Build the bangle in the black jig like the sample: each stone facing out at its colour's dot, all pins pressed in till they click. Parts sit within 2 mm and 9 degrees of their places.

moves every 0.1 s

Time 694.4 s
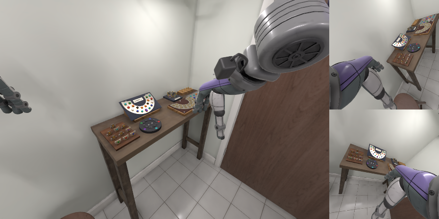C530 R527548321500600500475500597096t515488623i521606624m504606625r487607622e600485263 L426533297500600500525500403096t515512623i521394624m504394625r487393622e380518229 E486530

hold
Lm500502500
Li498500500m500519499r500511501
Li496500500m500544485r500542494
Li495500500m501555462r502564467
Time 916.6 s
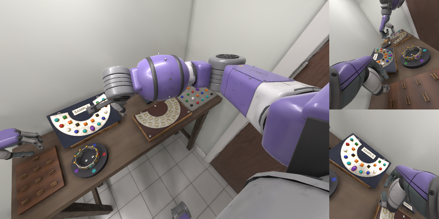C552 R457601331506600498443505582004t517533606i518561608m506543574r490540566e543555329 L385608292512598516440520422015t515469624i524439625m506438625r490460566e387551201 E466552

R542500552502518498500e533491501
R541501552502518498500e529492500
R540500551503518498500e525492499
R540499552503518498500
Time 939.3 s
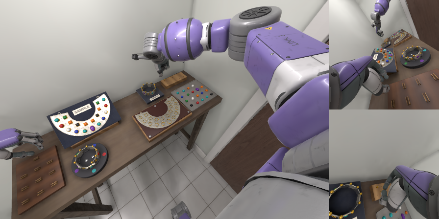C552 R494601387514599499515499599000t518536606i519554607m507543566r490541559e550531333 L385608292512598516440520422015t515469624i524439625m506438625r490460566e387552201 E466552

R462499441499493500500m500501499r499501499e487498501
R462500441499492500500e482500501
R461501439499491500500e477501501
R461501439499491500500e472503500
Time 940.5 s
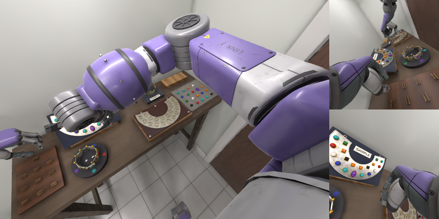C552 R448601315514599504478500597000t518536606i519554607m507544565r489542558e510534326 L385608292512598516440520422015t515469624i524439625m506438625r490460566e387551201 E466552

R462501441500492500500e450508471
R462504441499494500500e452511466
R463509443499495500500e457525462
R468516451e468540462
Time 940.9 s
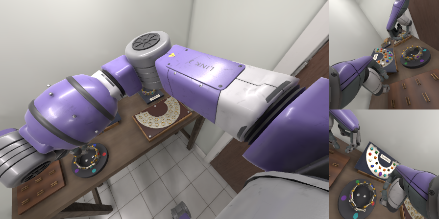C552 R432603292514599505469500595000t518536606i519554607m507544565r489542558e490540313 L385608293512598516440520422015t515469624i524439625m506438625r490460566e387552201 E466552

R476522462e481546466
R486520479500499501500e492535477
R494516491e499521488
R499509499e502510497
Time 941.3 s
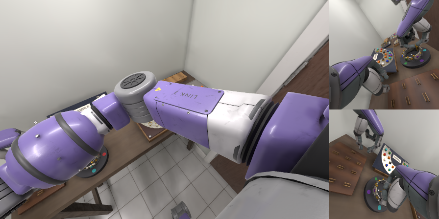C552 R426611281514599504467500595000t518536606i519554607m507544565r489542558e485554303 L385608292512598516440520422015t515469624i524439625m506438625r490460566e387551201 E466552

hold
hold
hold
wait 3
R501500500498500500500
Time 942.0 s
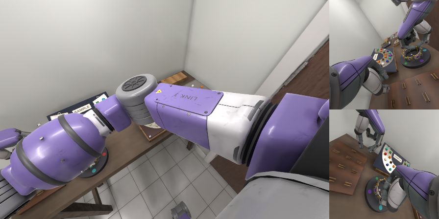C552 R426611281513599505467500594000t518536606i519554607m507544565r489542558e486555303 L385608292512598516440520422015t515469624i524439625m506438625r490460566e387551201 E466552

R501501500494500500500
R501502501492500500500
R500504501
R500505500
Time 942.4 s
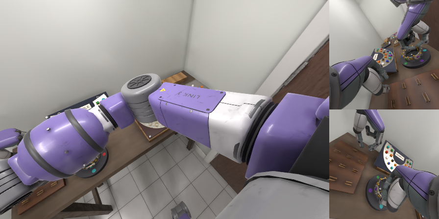C552 R426612281513599497467507594000t518536606i519554607m507544565r489542558e488556304 L385608292512598516440520422015t515469624i524439625m506438625r490460566e387551201 E466552

R500506499
R500506499
R500506500
R500506500
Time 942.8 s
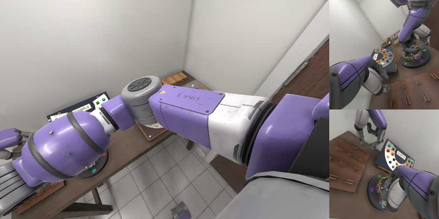C552 R426615281513599497467507594000t518536606i519554607m507544565r489542558e488557304 L385608292512598516440520422015t515469624i524439625m506438625r490460566e387552201 E466552

R500506500
R500505500
hold
hold
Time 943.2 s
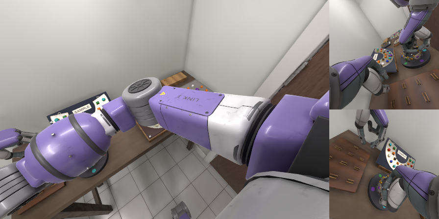C552 R426616281513599497467507594000t518536605i519554607m507544565r489542558e488558304 L385608292512598516440520422015t515469624i524439625m506438625r490460566e387552201 E466552

Rt499503499i500498500
Rt500501500i500499500
Rt501500500i500500499
Rt501499500i500501499
